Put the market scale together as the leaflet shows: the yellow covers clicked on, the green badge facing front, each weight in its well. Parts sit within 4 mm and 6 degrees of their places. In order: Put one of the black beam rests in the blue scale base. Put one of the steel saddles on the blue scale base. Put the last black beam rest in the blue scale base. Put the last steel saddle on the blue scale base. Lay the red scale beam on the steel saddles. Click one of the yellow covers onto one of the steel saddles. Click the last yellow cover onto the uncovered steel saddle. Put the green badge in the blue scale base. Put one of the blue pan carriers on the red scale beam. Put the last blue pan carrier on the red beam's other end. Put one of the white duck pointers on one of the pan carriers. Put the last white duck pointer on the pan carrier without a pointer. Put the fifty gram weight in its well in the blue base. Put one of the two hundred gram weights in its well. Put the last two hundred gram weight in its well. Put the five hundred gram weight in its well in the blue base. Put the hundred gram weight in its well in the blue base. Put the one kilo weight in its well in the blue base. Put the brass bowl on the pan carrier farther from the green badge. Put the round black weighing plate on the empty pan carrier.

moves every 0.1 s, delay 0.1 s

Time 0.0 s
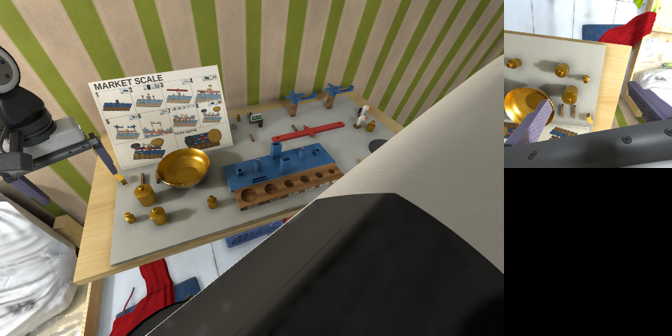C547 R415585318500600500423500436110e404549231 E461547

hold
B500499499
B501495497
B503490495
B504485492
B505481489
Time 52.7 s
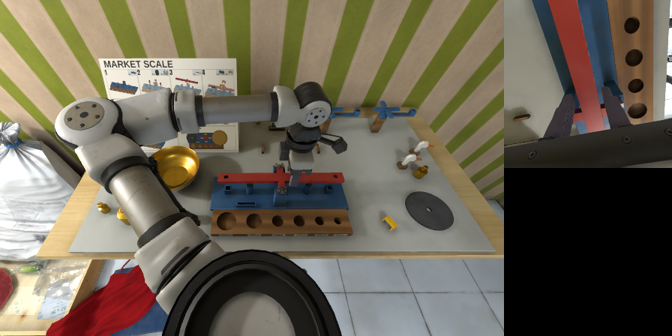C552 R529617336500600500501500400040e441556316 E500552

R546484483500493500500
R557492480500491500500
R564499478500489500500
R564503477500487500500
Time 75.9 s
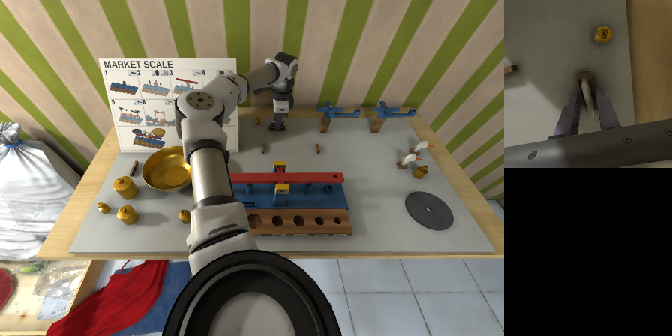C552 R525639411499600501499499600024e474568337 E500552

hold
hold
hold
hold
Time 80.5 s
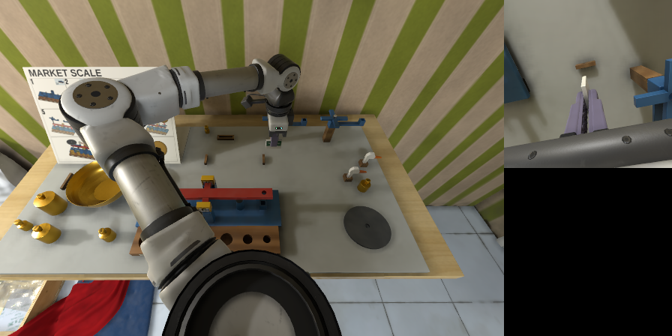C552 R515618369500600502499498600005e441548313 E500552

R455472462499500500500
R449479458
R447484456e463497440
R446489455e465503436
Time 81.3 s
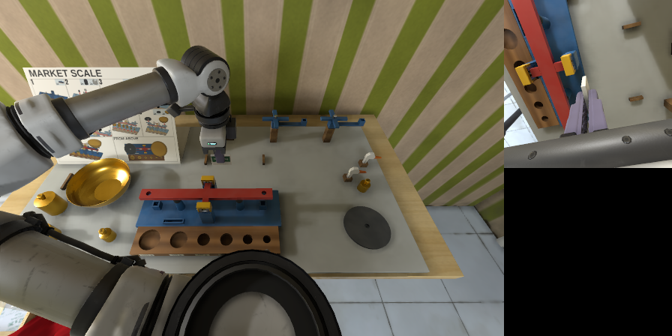C552 R475604336500600501499499600005e416547263 E500552

R447511456
R452519461
R459527466e499528445
R469536474e501528461
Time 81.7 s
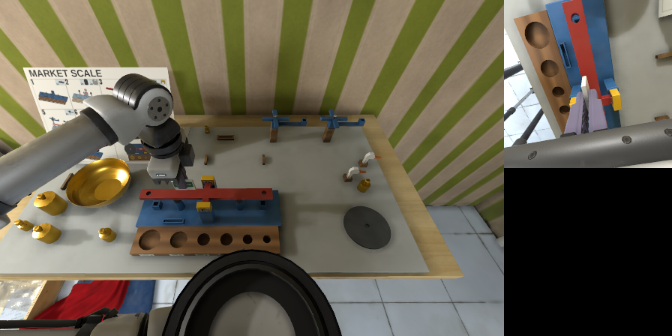C552 R455610319501600501499499600005e413555236 E500552

R478542482
R488540491
R495533496
R499519499
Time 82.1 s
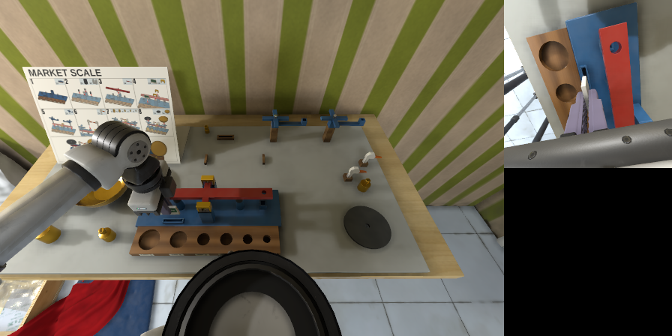C552 R448625313501600500499500600005e413564229 E500552

R500508500
hold
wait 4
R499499500
hold
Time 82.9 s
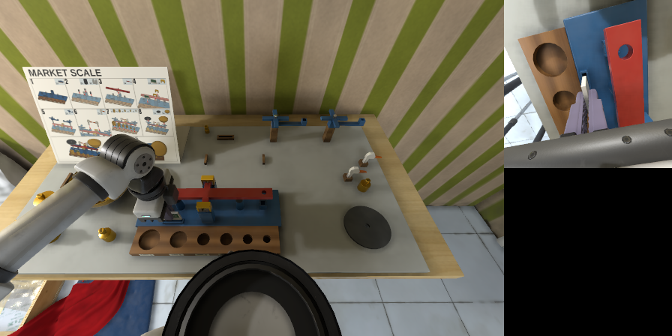C552 R448628313500600500499500600005e413564229 E500552

hold
hold
R500503500
R500506499499500499500
R500506499
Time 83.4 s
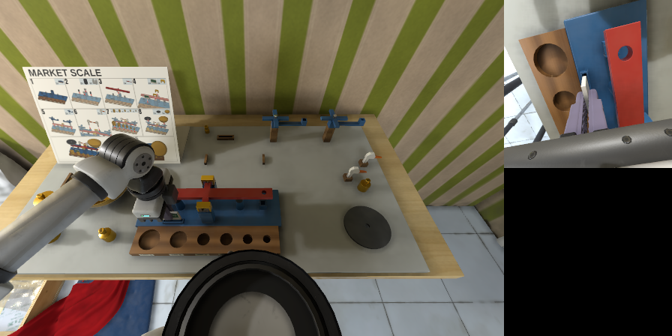C552 R447629313500600500499500600005e413565229 E500552

R499505500
R500504500
R500504500
R500506500
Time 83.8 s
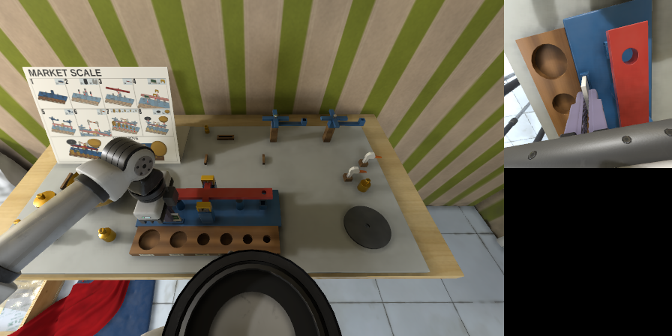C552 R447631313501600500499500600005e413566229 E500552

R500508500
R500506500
hold
hold
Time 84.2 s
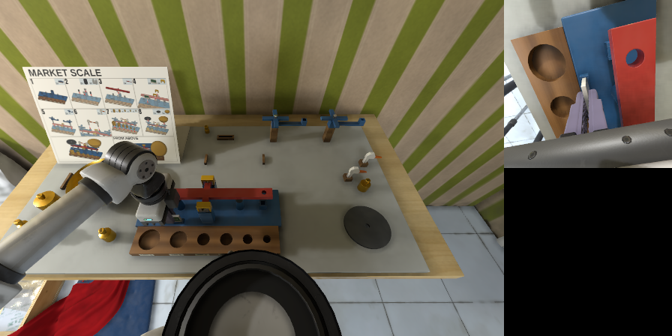C552 R447633313501600500499500600005e413567229 E500552

R500501500500500500513
hold
hold
hold
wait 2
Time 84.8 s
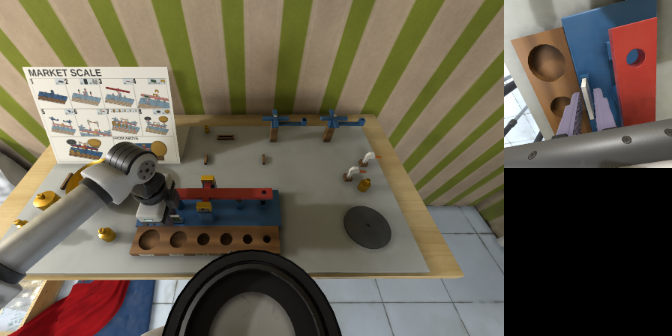C552 R447633313501600500499500600018e413567229 E500552

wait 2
R500491500
R500480500500500500514
R501471501
R502467502
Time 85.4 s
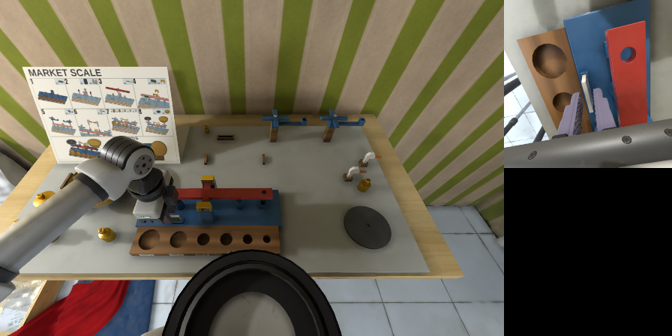C552 R447627313501600500499500600018e413563229 E500552

R505464506
R509462510e500483514
R515462516
R521464522
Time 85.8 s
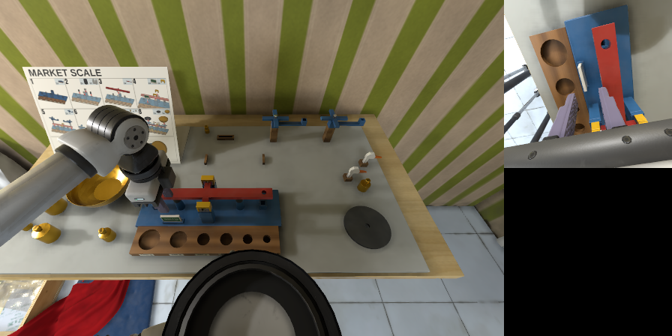C552 R451612316501600500499500600032e414556234 E500552

R528469530
R534475536500500500500
R539482542
R543488545
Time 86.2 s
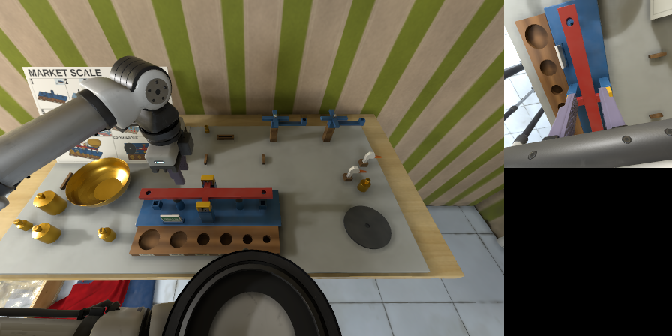C552 R463601330500600499499501600032e415546254 E500552

R545494547e514488568
R546498548e519492568
R546503549e523495566
R545506549501500501500e528496563
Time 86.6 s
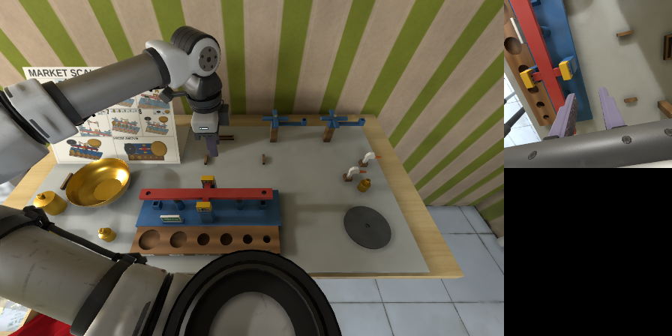C552 R482600349500600499499501600032e422542281 E500552

R545507549e531500560
R545508548
R545508548
R545509549
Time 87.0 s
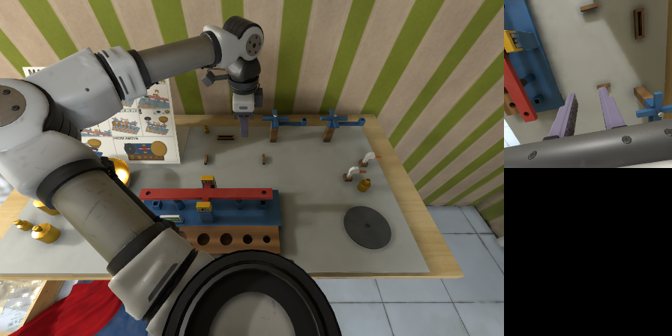C552 R502603371499600499499501600032e436543305 E500552

R545509549
R545509548
R542508546
R538508541
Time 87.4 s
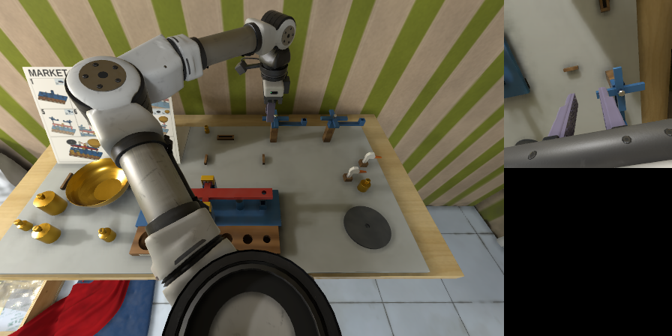C552 R518606387499600499499501600032e455546323 E500552

R528510531
R517510520
R506508510
hold
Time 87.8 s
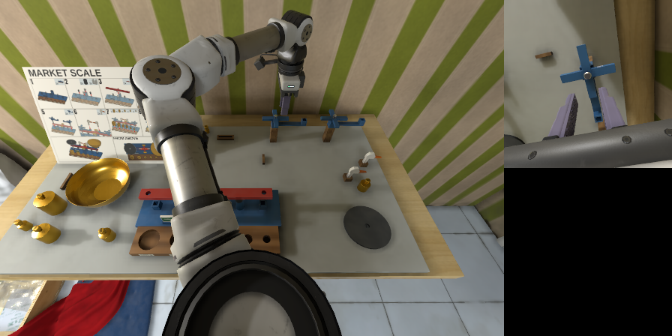C552 R527610396499600499499501600032e466550330 E500552

R500501501
hold
hold
R499512500
R499524500
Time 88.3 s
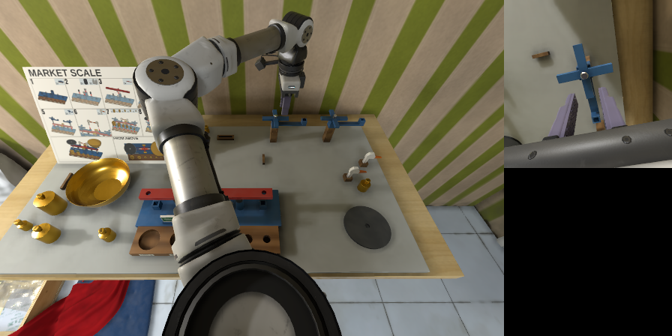C552 R527613397499600500499500600032e466550330 E500552

R499530500
R500527500
R500516499
R500507499
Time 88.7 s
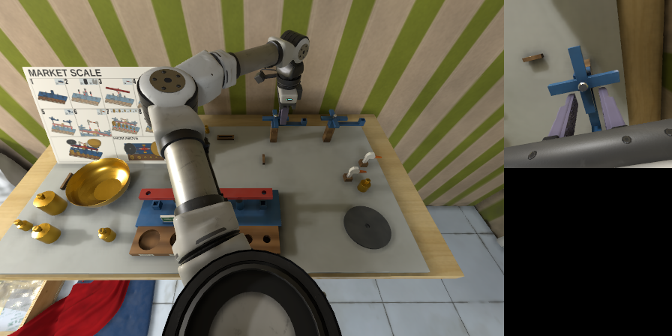C552 R527621396499600499499501600032e465555331 E500552

hold
R500500500500500501468
hold
hold
hold
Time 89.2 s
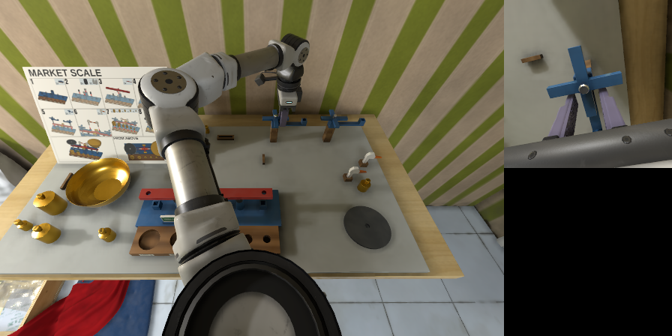C552 R527622396498600499499501600032e465555331 E500552

hold
hold
hold
hold
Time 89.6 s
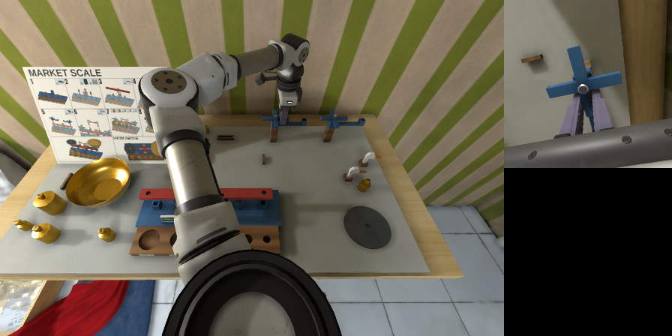C552 R527622396498600499499501600014e465555331 E500552

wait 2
R500489500
R500478500
R500469500
R500469500
R500467500
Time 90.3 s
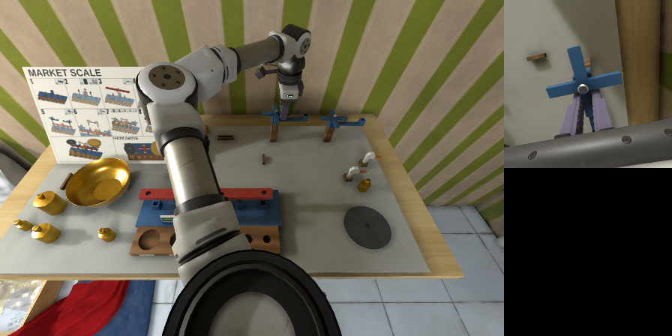C552 R527613396498600499499501600014e466550330 E500552

R499468499
R495468496e496489494
R488470490
R474474478
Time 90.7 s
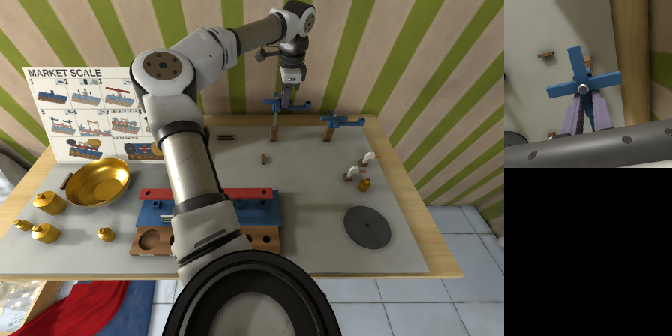C552 R525601396498600500499500600014e464546328 E500552

R460480466
R450487458
R446493455e446495456
R445497455e445510456
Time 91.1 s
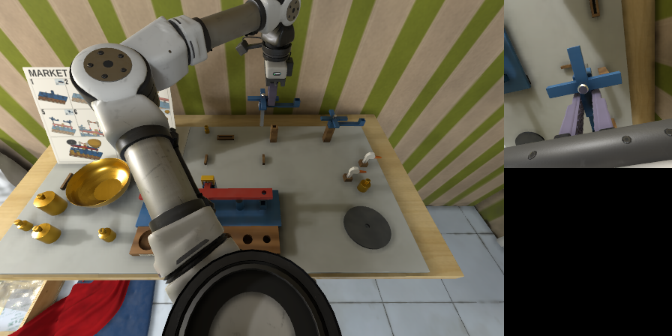C552 R509594382498600500499500600014e446541314 E500552

R445497455499500499500e449514454
R445497455
R445497454
R445497453
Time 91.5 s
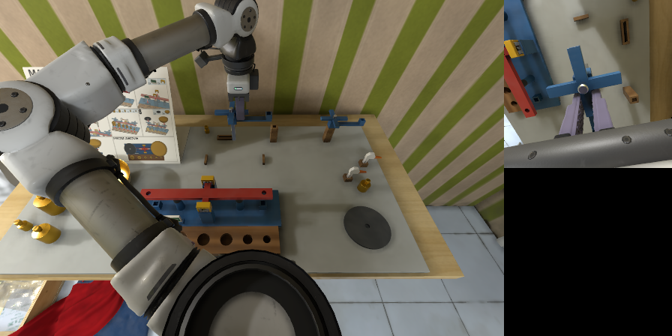C552 R488593364500600500499500600014e427544293 E500552

R445497454
R445497454e475504434
R446497454e481504433
R446497454e485507433
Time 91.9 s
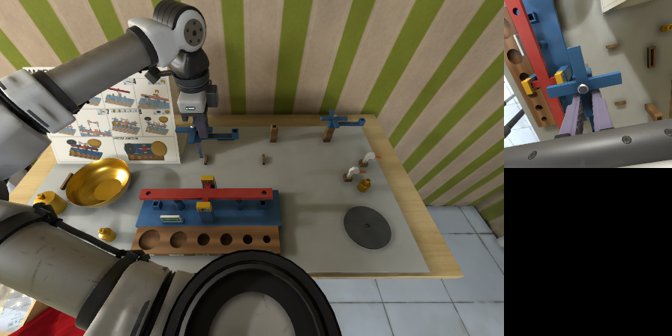C552 R466592346500600500499500600014e417546267 E500552

R446497455
R450498459
R458500465
R472505476
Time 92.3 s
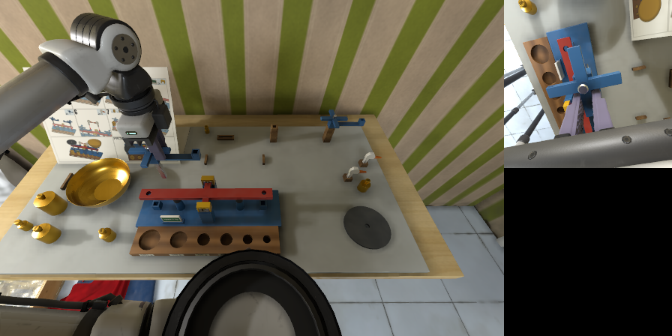C552 R443591327500600500499500600014e414551244 E500552

R484510487e501503479
R493509495e502498490
Re501498496
hold
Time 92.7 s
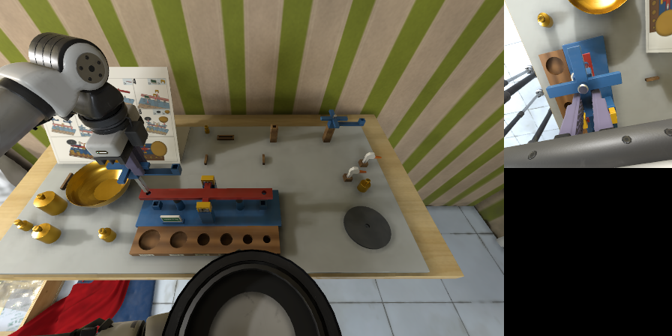C552 R439594324500600500499500600014e414551238 E500552

hold
hold
R501503500500501500500
R501506500
R501506500
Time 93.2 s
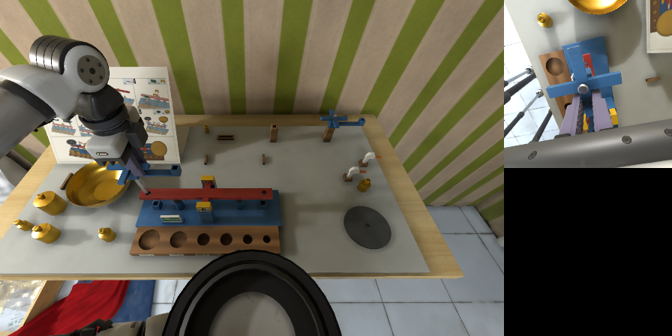C552 R439596324500600500500500600014e414552239 E500552

R500503500
R500502500
R500503500
R500504500
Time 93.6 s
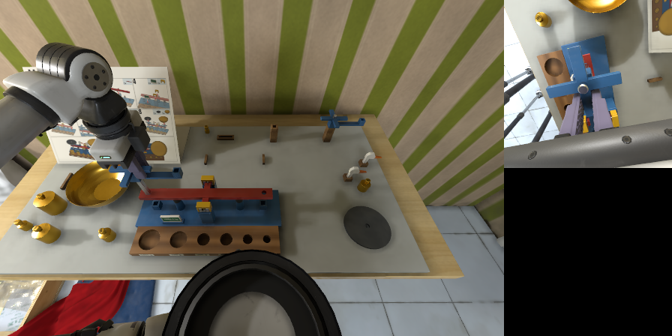C552 R439597324500600500500500600014e414553238 E500552

R500505500
R500503500
hold
hold
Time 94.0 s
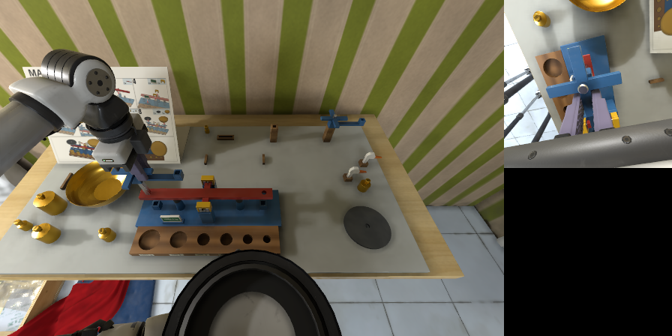C552 R439599324500600500500500600014e413554238 E500552

R500505500
R500512500
R500517500
R500517500
R500516500
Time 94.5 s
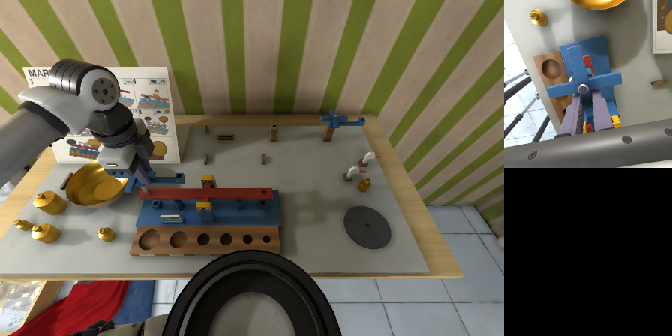C552 R439604324500600500500500600014e413556238 E500552

R500514499
R500510499
R500506500
R500505500
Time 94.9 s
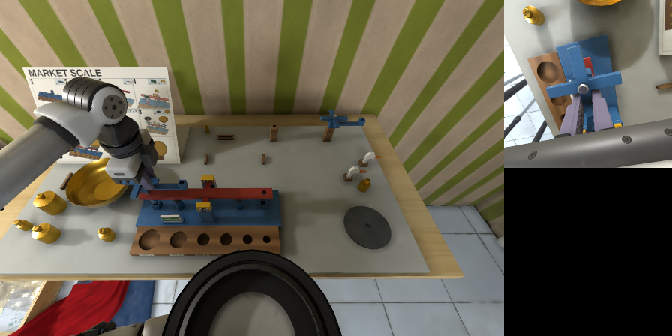C552 R440610324500600500500500600014e412559238 E500552

R500505500
R500507500
R500509500
R500507500
